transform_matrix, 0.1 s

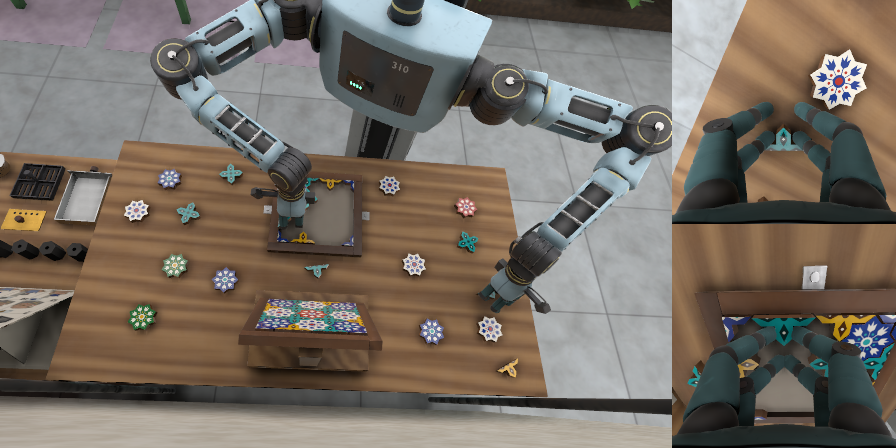R 380 -71 33, 0 1 -100, -91 -41 0, 12, tips 19 -14 130, 19 14 130, -19 6 131, -19 -5 131. L 332 471 24, 11 17 -98, 83 -56 0, 21, tips 19 18 131, 19 -19 131, -19 -19 131, -19 18 131. Base. Camera 733 147 897, -41 -12 -91, -44 89 8
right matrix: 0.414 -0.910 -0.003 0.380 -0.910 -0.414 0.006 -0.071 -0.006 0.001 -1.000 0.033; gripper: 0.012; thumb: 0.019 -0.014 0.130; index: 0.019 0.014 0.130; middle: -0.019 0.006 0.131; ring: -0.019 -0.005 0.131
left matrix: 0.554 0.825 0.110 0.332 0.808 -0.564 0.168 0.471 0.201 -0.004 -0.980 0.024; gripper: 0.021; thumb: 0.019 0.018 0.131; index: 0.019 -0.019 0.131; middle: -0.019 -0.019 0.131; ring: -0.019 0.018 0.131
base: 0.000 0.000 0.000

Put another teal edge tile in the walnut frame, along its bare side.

right matrix: 0.414 -0.910 -0.001 0.380 -0.910 -0.414 0.005 -0.071 -0.005 -0.001 -1.000 0.026; gripper: 0.000; thumb: 0.019 -0.004 0.127; index: 0.019 -0.002 0.124; middle: -0.019 -0.011 0.122; ring: -0.019 0.012 0.122
left matrix: 0.553 0.826 0.112 0.331 0.808 -0.564 0.169 0.471 0.202 -0.003 -0.979 0.021; gripper: 0.013; thumb: 0.019 0.013 0.131; index: 0.019 -0.014 0.131; middle: -0.019 -0.014 0.131; ring: -0.019 0.013 0.131
